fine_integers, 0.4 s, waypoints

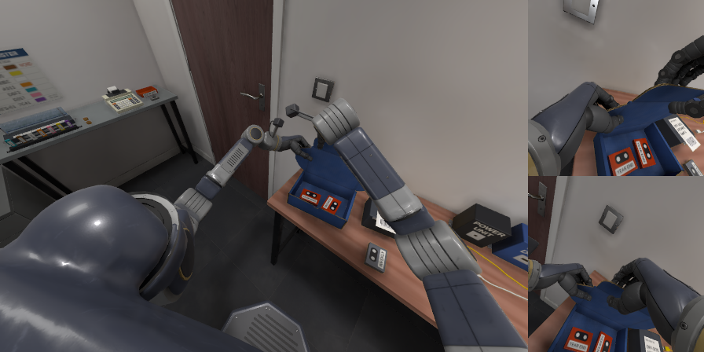R 601 121 251, 27 11 -96, 96 0 27, 21, tips 15 30 124, 21 66 126, 4 66 126, -12 65 122, -27 67 109. L 631 154 151, 0 -86 -50, -100 1 -1, 0, tips 15 -39 124, 21 -51 125, 5 -52 125, -13 -52 122, -28 -50 109. Base. Camera 102 43 601, 58 35 -74, 52 -86 0
60139,12117,25122,21038,21372,4062,2102,1462,2962,12436,2097,6568,12552,398,6560,12592,-1248,6540,12222,-2748,6674,10909,63068,15375,15124,15752,-16006,9147,0,1510,-3913,12436,2115,-5064,12487,505,-5217,12475,-1251,-5184,12196,-2805,-4996,10901,0,0,0

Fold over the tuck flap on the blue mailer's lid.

57146,12150,22244,20235,20702,5169,1953,1455,2914,12455,2090,6381,12553,405,6440,12558,-1241,6438,12200,-2740,6659,10907,63208,15511,15154,15822,-15950,9189,0,1908,-7157,10786,1919,-3495,11701,495,-4481,12096,-1176,-4734,11999,-2763,-4908,10880,3,0,-2
